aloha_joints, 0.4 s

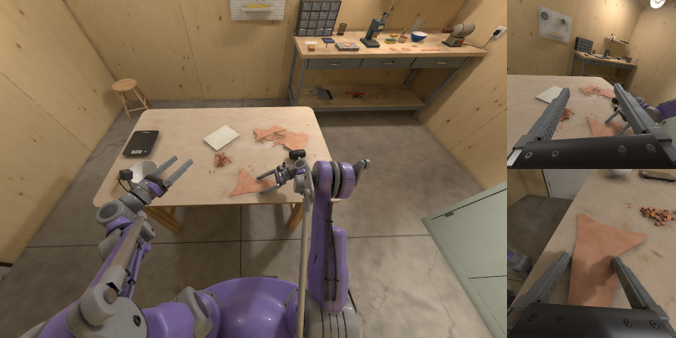R joints 8 56 147 59 99 79, 499 -51 15, -8 86 -51, 100 9 0, 80. L joints 40 -6 134 90 71 107, 411 240 344, 85 -52 -7, -47 -82 34, 80. Torso joints 322. Camera 30 -2 813, 59 -2 -81, -3 -100 0
[0.692, -0.104, 2.333, 1.578, 1.237, 1.871, 1.00, 0.141, 0.980, 2.558, 1.023, 1.723, 1.378, 1.00, 0.322]

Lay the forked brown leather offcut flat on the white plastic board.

[0.692, -0.104, 2.333, 1.579, 1.236, 1.871, 1.00, 0.140, 0.982, 2.566, 1.018, 1.713, 1.382, 0.50, 0.322]
